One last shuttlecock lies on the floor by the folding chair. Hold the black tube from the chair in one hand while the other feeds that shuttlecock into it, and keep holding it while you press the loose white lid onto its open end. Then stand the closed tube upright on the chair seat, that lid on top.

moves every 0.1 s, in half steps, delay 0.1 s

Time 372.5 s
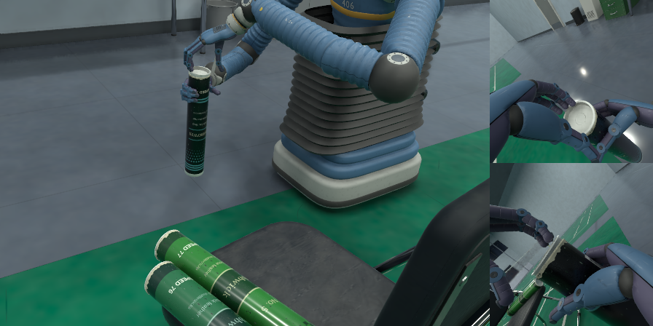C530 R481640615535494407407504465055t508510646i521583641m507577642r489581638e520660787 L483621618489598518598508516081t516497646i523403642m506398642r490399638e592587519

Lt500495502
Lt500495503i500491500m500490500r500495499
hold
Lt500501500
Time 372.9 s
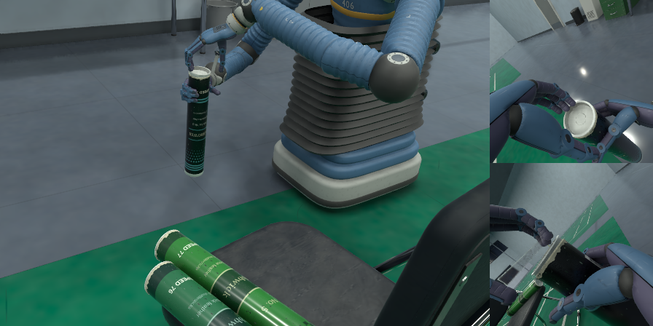C530 R481640615535494407407504465055t508510646i521583641m507577642r489581638e520660787 L483621618489598518598508516078t516493647i523400642m506400643r490397638e592586519

Lt500499500r500499500
Lt500499500
Lt501500500
Lt500501500
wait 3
L500492500t500498501
L500490500
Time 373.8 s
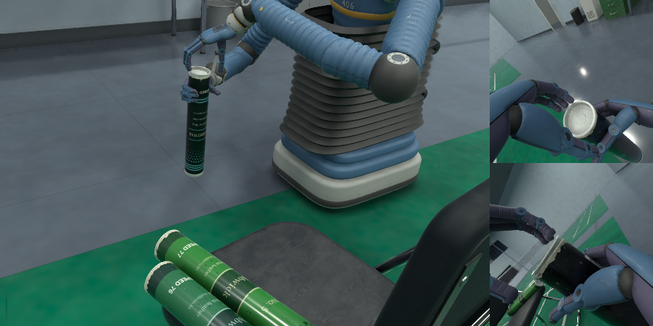C530 R481640615535494407407504465055t508510646i521583641m507577642r489581638e520660787 L483621618489598518598508516084t516493647i523394642m506392642r490393637e592586519

hold
L503496500t500498500
L503496500
Rt503521500i500479497m500498499r499497500 Lt500498500
Li500495499m500495499r499495499
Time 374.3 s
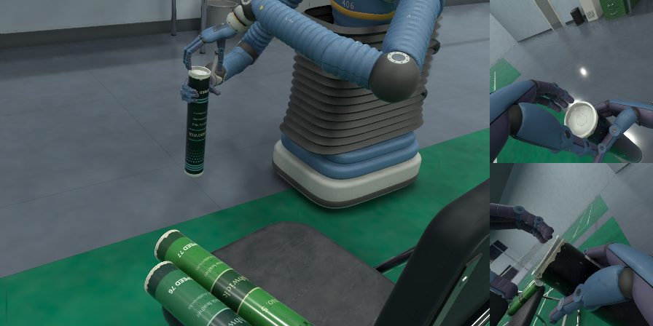C530 R481640615535494407407504465055t508510646i521583641m507577642r489581638e520660787 L483620618489598518598508516081t517489648i523394642m506392642r490393637e592586519

Lt500498500r499494499
Li500496499m500496500r499494499
Li500497499m500498500r500496499
Lt500498501i500498500m500498501r500497500
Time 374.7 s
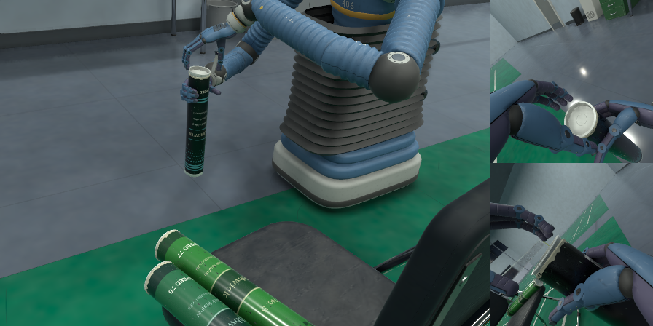C530 R481640615535494407407504465058t509508645i521583641m507578642r489581638e520660787 L483620618489598518598508516084t517487648i523389641m506387642r489386636e592586519

Lr500497500
Li500499500m500499500
Lt501498500i500498500r500497500
hold
Lr500497500
Lt500498500r500497500
hold
Lr500498500
Lt500498500
L500496500497502500500
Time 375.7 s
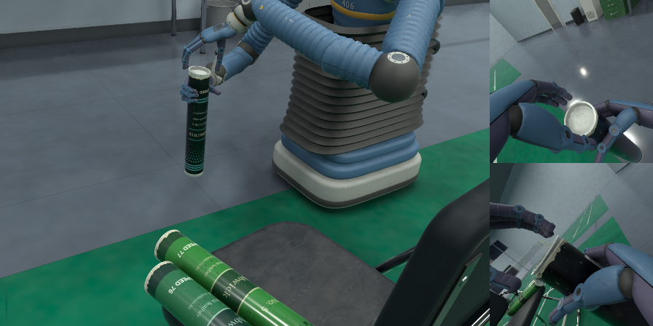C530 R481640615535494407407504465058t509508645i521583641m507578642r489581638e520660787 L483620618489598518598508516082t518482648i523385641m506385642r489378636e592586519

L500496500496506501500
L500496500493512501500t500498500
L499496498490518498500
L497494497489520499500e493478498
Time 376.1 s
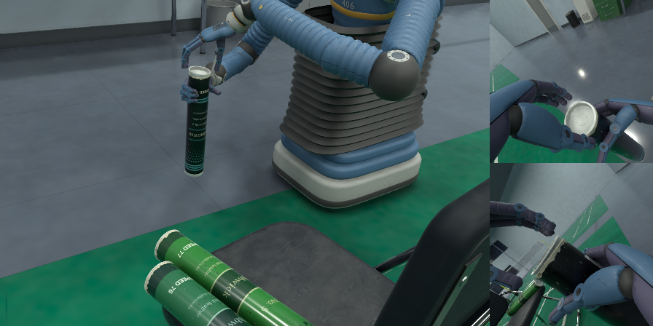C530 R481640615535494407407504465058t509508645i521583641m507578642r489581638e520660787 L483620618490599514599509509080t518480648i523385641m506385642r489377636e592585519

L497492497489520499500t500498500
L499494498487520500500
L499494498487520500500
L499494498489520499500t501498500
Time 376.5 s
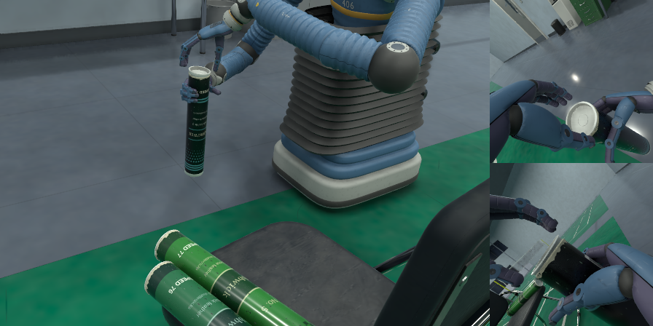C530 R481640615535494407407504465058t509508645i521583641m507578642r489581638e520660787 L482620617492600506599508493078t518478648i523385641m506385642r489377636e590580519

L499494498489520499500
L499496498487522500500
L499494498487522500500t500498500
L497494497487520498500e489476499
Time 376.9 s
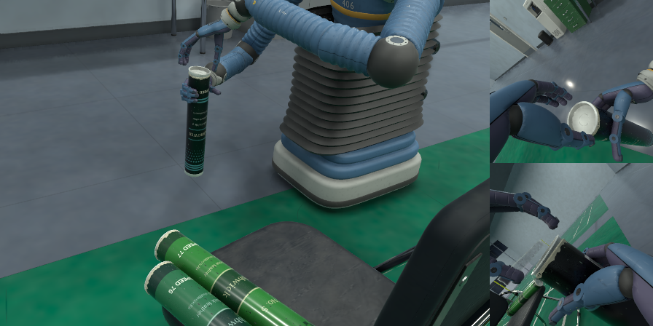C530 R481640615535494407407504465058t509508645i521583641m507578642r489581638e520660787 L482619616493600498597506477076t519477648i523385641m506385642r489377636e589577518

L499496498487520498500
L499496498489518499500t500498500
L500498500492516499500
L500502500493512501500
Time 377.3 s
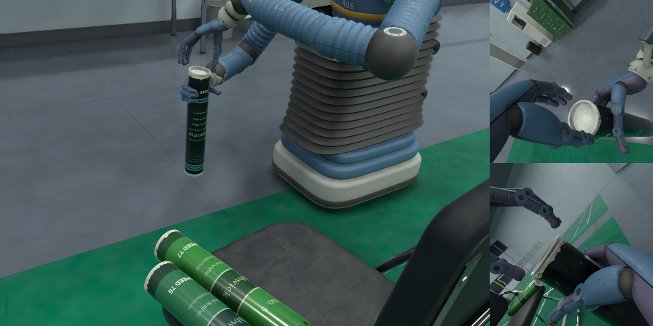C530 R481640615535494407407504465058t509508645i521583641m507578642r489581638e520660787 L481619615493599490593502463074t519474648i523385641m506385642r489377636e587572518

L501510502t500498500
L501514502500502500500
L501512502
L500508500t500498500
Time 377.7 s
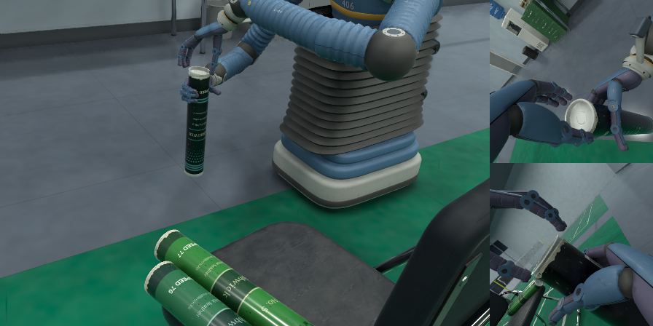C530 R481640615535494407407504465058t509508645i521583641m507578642r489581638e520660787 L481622615493599489591502459072t519472648i523385641m506385642r489377636e587573518

L501504502
L501502502
hold
hold
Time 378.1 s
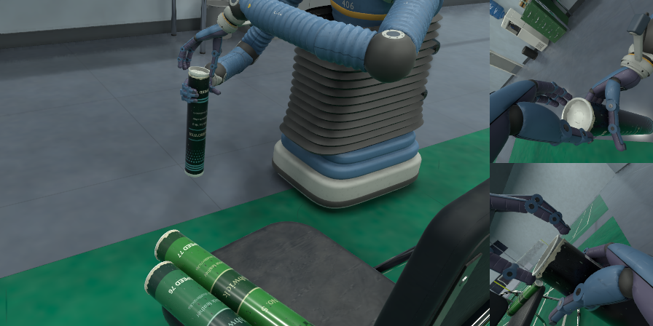C530 R481640615535494407407504465058t509508645i521583641m507578642r489581638e520660787 L481623615493599489591502459072t519472648i523385641m506385642r489377636e587574519

hold
Rt503522501i499479498m500498500r500496499
L503496500497500500500
L504494499
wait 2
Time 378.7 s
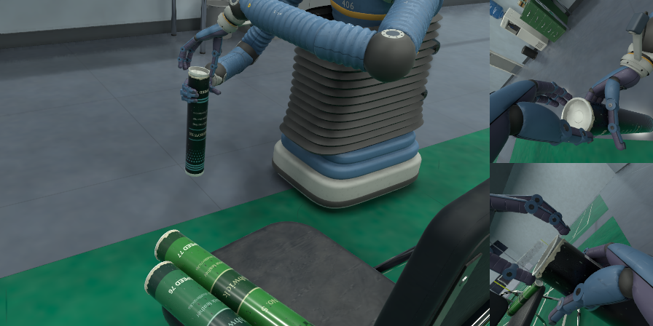C530 R481640615535494407407504465058t509508645i521584641m507578642r489581638e520660787 L481623615493599487591501459071t519472648i523385641m506385642r489377636e587573519

hold
Lt501498500i500504501m500505500
hold
Li500504501m500504500
hold
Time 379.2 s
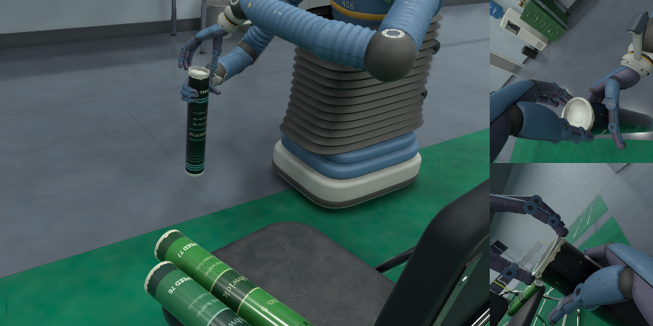C530 R481640615535494407407504465058t509508645i521584641m507578642r489581638e520660787 L481623615493599487591501459067t519471648i523389642m506389642r489377636e587573519

Li500503500
hold
Li500503500
Li500503501
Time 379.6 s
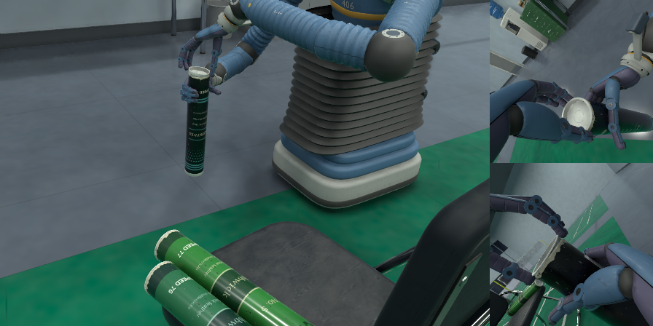C530 R481640615535494407407504465058t509508645i521584641m507578642r489581638e520660787 L481623615493599487591501459066t519471648i523390642m506390642r489377636e587573519

Li500504501
Rt501522501 Li500503501
Li500502501
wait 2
L502496499502500499500
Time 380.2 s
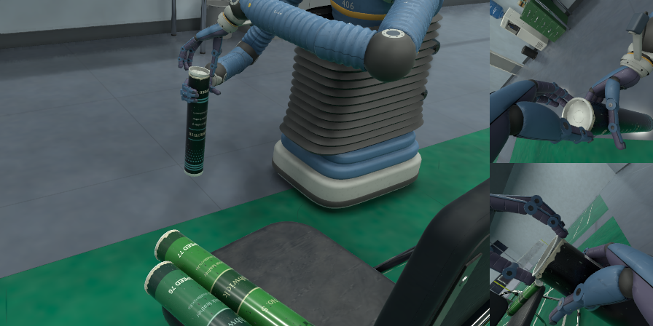C530 R481640615535494407407504465057t508509645i521584641m507578642r489581637e520660787 L481623615493599487591501459066t519471648i523390642m506390642r489377636e587573519

L502494499503502497500
L500492497506502495500
L499492498508500493500
L499494498508500493500
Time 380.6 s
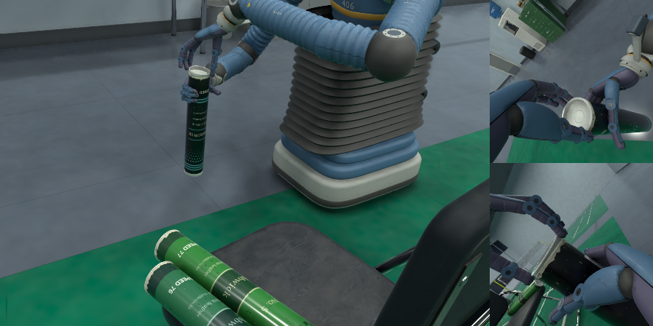C530 R481640615535494407407504465057t508509645i521584641m507578642r489581637e520660787 L481623615495599490591500458066t519471648i523390642m506390642r489377636e587573518

hold
L502494499502500499500
L502494499502500499500
hold
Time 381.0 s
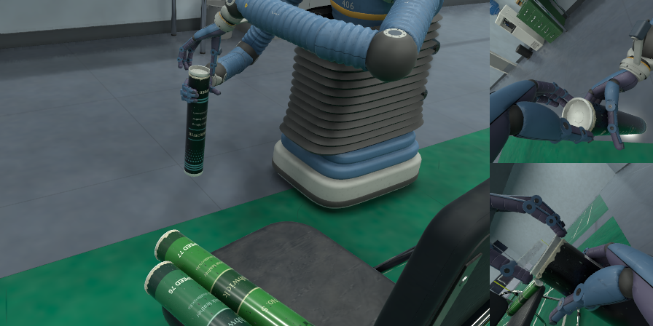C530 R481640615535494407407504465057t508509645i521584641m507578642r489581637e520660787 L481622615498600493591499458066t519471648i523390642m506390642r489377636e587573518

hold
L500498500502500499500
L498498501505500496500
hold
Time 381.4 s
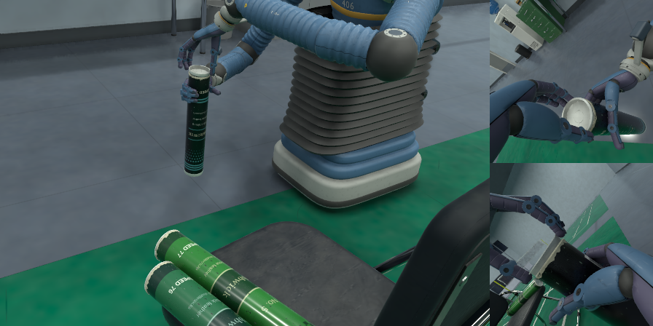C530 R481640615535494407407504465057t508509645i521584641m507578642r489581637e520660787 L481622615499600494591498458066t519471648i523390642m506390642r489377636e588573518

hold
hold
hold
L503498500502500499500
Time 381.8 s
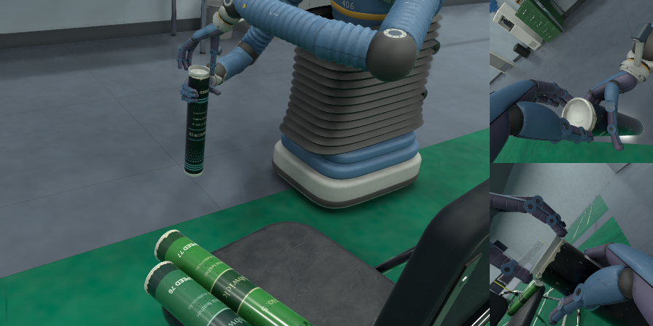C530 R481640615535494407407504465057t508509645i521584641m507578642r489581637e520660787 L481622615501600496591498458066t519471648i523390643m506390642r489377636e587573518

hold
hold
hold
Rt503521501 L503496500502502499500
hold
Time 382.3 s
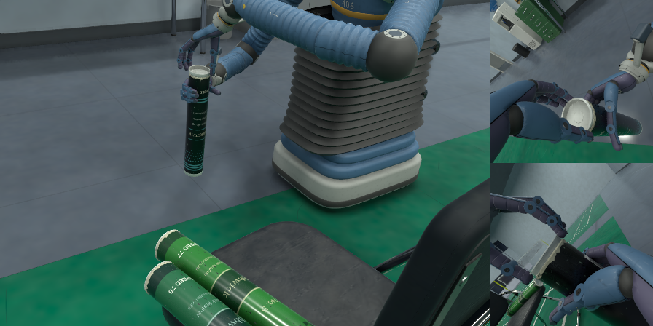C530 R481640615535494407407504465057t508509645i521584641m507578642r489581637e520660787 L481622615501600497590497457066t519471648i523390642m506390642r489377636e588573518

L501496502500500500500
Li500500499
hold
Li499500499
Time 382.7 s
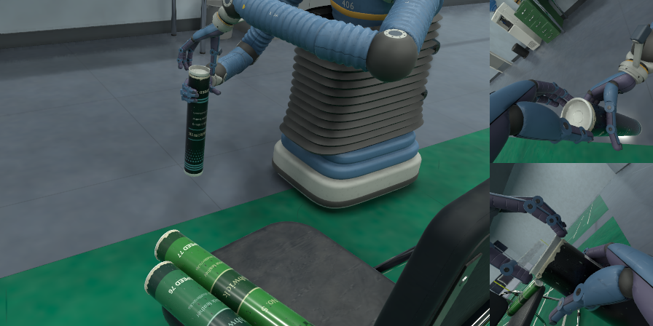C530 R481640615535494407407504465057t509508645i521584641m507578642r489581637e520660787 L481622615502600497590497457066t519471648i523390642m506390642r489377636e588573518

L502498499502500499500i499501500
Li499502501
L502496499504500499500e503500500
L499496498506500498500e502498499
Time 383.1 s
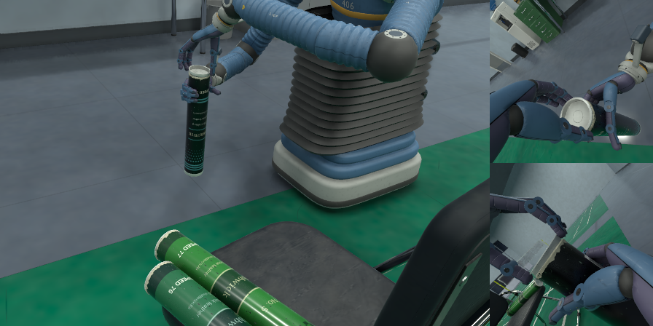C530 R481640615535494407407504465057t509508645i521584641m507578642r489581637e520660787 L481622615502600498590497457066t520471648i522390642m506390642r489377636e588573518

L499496498506500498500
L502500499503500497500
hold
hold
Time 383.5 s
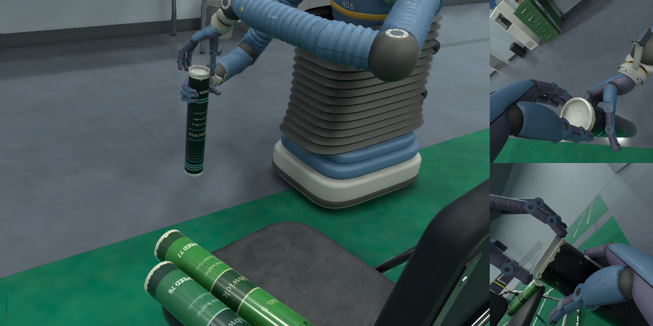C530 R481640615535494407407504465057t509508645i521584641m507578642r489581637e520660787 L481622615504600501590497457066t520471648i522390642m506390642r489377636e588573518

hold
hold
L500496500502502499500
L500496500503502497500
L500498500505500496500
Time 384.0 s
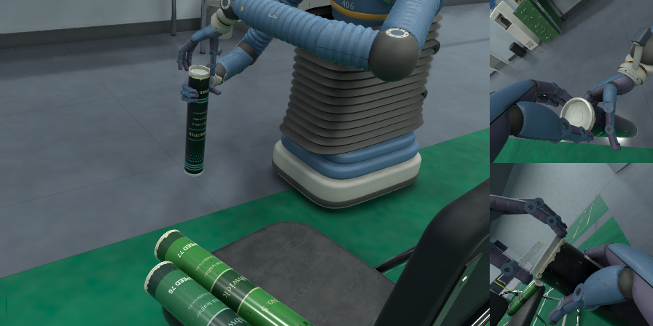C530 R481640615535494407407504465057t509508645i521584641m507578642r489581637e520660787 L481622614505600502590497456066t520471648i522390642m506390642r489377636e588573518

L500498500505500496500
L500498500505500496500
hold
hold
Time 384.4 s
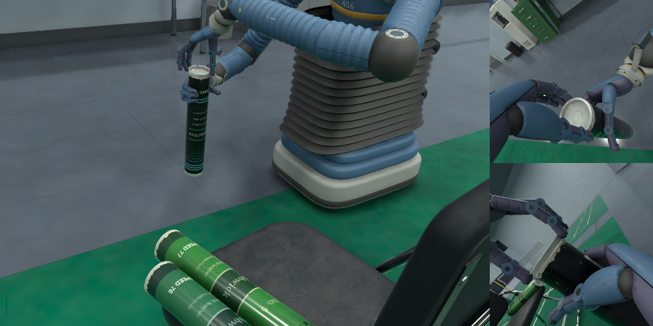C530 R481640615535494407407504465057t509508645i521584641m507578642r489581637e520660787 L481623615508600505590495456066t520471648i522390642m506390642r489377636e588573518

hold
L500496500503500497500
L499496498505500496500
L500498497505502496500
